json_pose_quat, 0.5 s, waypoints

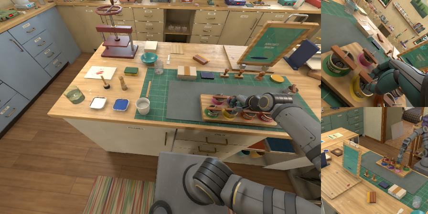R 387 -166 81, 0 0 -100, 100 -1 0, 14, tips 12 26 105, 20 53 105, 5 53 105. Base. Head 6 54. Camera 11 165 572, 58 6 -81, 10 -99 0
{"arm": {"position": [0.387, -0.166, 0.081], "rotation": [0.001, -0.711, -0.703, -0.001], "gripper": 0.014, "thumb": [0.012, 0.026, 0.105], "index": [0.020, 0.053, 0.105], "middle": [0.005, 0.053, 0.105]}, "base": [0.000, 0.000, 0.000], "head": [0.102, 0.950]}

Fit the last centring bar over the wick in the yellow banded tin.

{"arm": {"position": [0.376, -0.148, 0.163], "rotation": [0.002, -0.709, -0.705, -0.001], "gripper": 0.054, "thumb": [0.012, 0.005, 0.105], "index": [0.020, 0.074, 0.105], "middle": [0.005, 0.074, 0.105]}, "base": [0.000, 0.001, 0.000]}
